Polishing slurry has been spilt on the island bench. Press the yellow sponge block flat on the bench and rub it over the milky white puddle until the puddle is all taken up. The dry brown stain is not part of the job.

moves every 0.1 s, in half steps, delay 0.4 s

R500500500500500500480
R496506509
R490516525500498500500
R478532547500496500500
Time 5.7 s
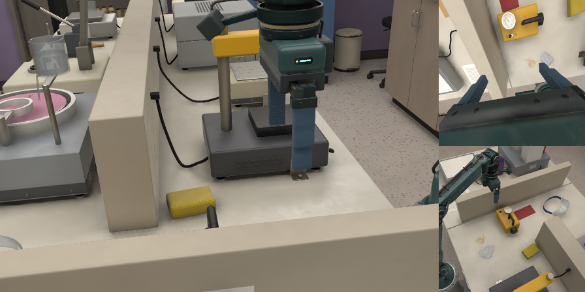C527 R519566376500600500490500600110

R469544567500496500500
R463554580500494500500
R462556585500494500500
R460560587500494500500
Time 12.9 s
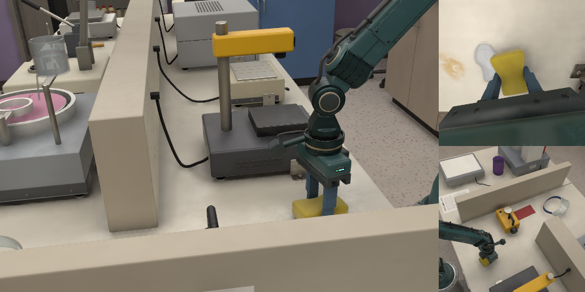C527 R543632433500600500468500595046

R500502439
R474502450
R454502468
R443502496
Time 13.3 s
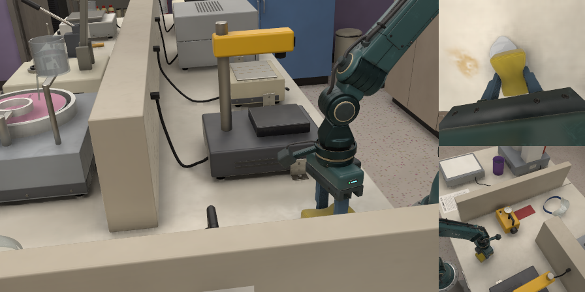C527 R546632423499600501468499595046

R449502520
R459502544
R468502558500500500500
R476502560
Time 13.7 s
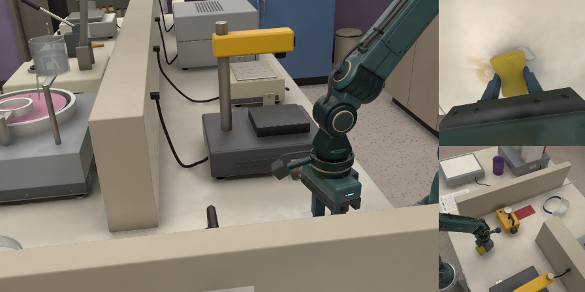C527 R539632416500600500467500595046

R480498555
R487480536
R488460519
R468444513501502502500
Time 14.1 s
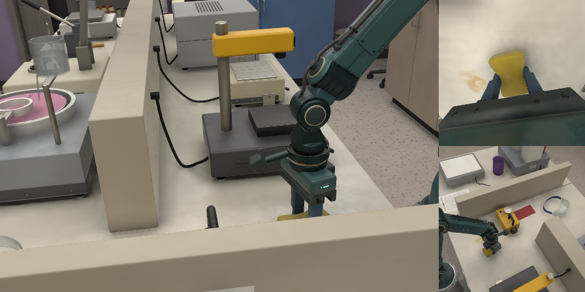C527 R533632426500600500467500595046

R443444519
R429462523500504500500
R433484521
R456500513
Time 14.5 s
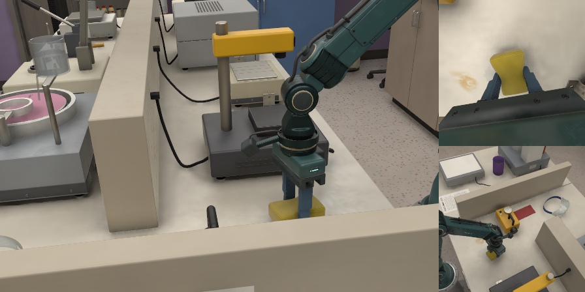C527 R529626431500600500468500595046

hold
R497500502
hold
hold
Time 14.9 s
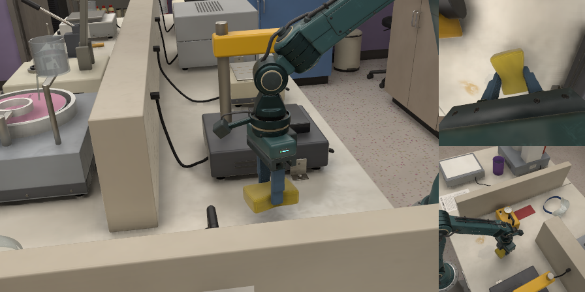C527 R517621434500600500469500595046

R483500506500502500500
R461500513
R433500521500504500500
R415500527500504500500
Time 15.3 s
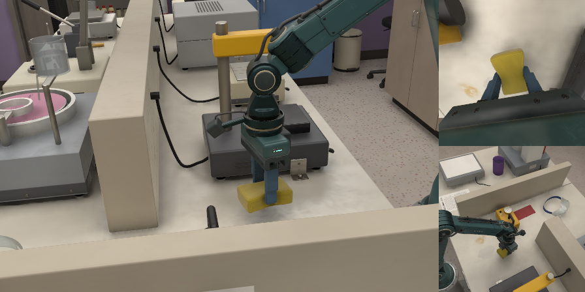C527 R517621435500600500469500595046

R401500531500506500500
R397502531
R399508530501506502500
R408518530
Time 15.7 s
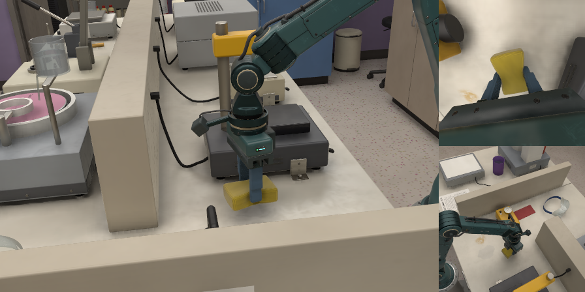C527 R506621438500600500472500596046

R434532523501504502500
R459542514
R483542506
R494534501
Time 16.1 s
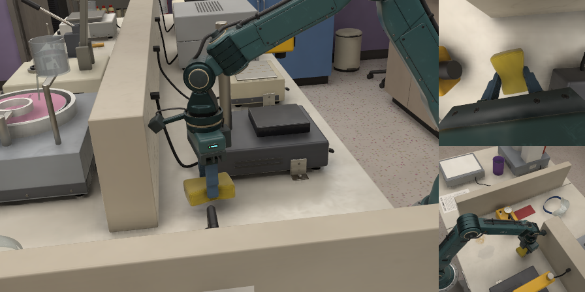C527 R487622444500600500475500597046

R500520500
hold
hold
hold
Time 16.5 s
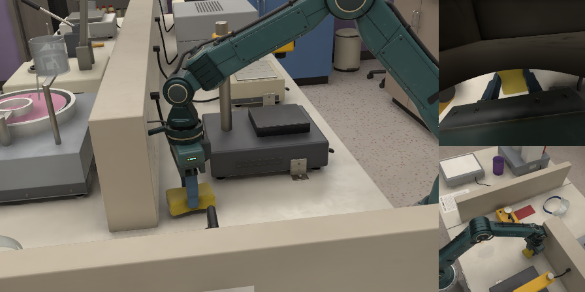C527 R481630446500600500476500597046

R500500500500500500540
R500500500500500500540
R500500500500500500540
R500502500500500500540
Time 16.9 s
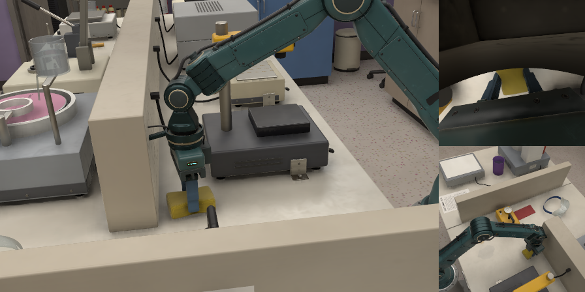C527 R481631446500600500476500597046

R500502500500500500531
hold
hold
hold
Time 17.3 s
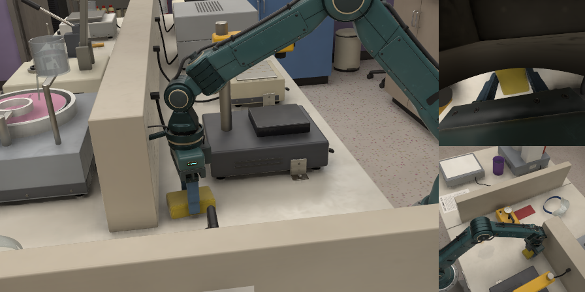C527 R481631446500600500476500597080

hold
hold
R500490500
R500474500
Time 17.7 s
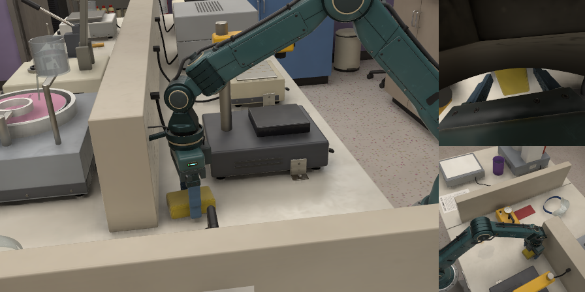C527 R481631446500600500476500597090

R500450500
R500428500
R500410500
R500406500
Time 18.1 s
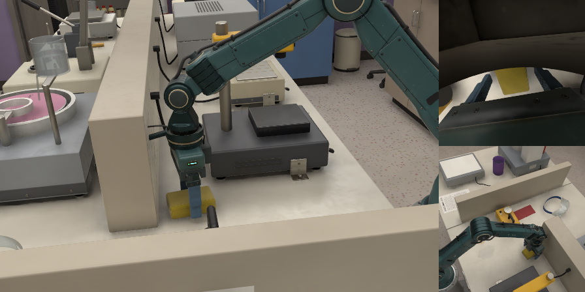C527 R481629446500600500476500597090

R500414500
R500430500
R500454500
R500478500
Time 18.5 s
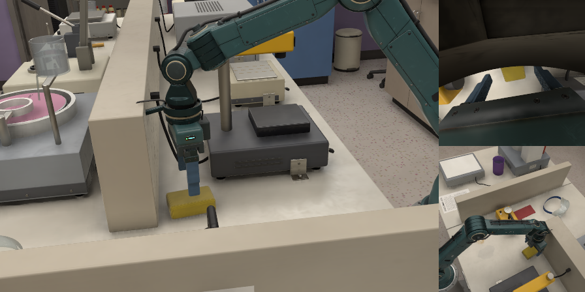C527 R481614446499600500476500597090

hold
hold
hold
hold
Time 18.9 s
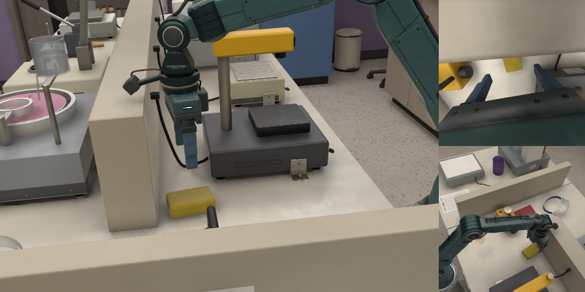C527 R481604446500600500476500597090

hold
hold
hold
hold
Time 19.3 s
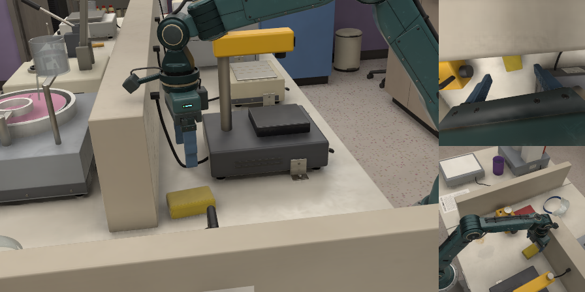C527 R481604446500600500476500597090

hold
hold
hold
hold
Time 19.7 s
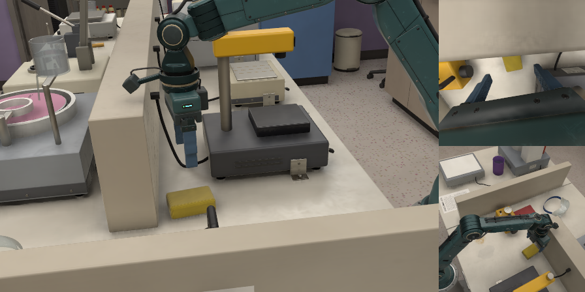C527 R481604446500600500476500597090

hold
hold
hold
hold
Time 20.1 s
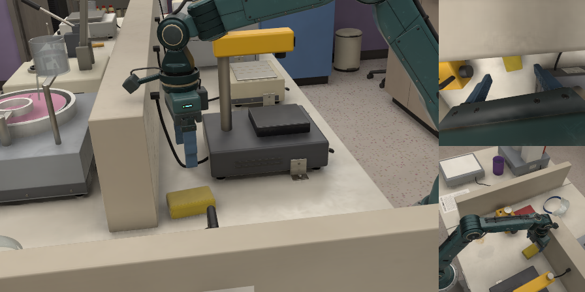C527 R481604446500600500476500597090

hold
hold
hold
hold
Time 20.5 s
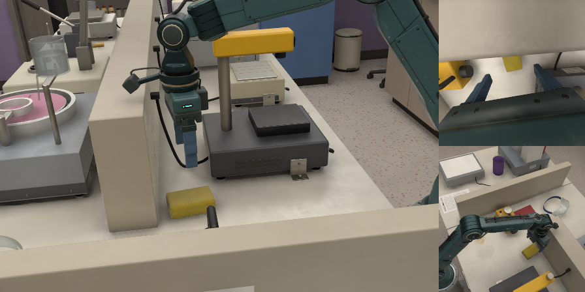C527 R481604446500600500476500597090

done
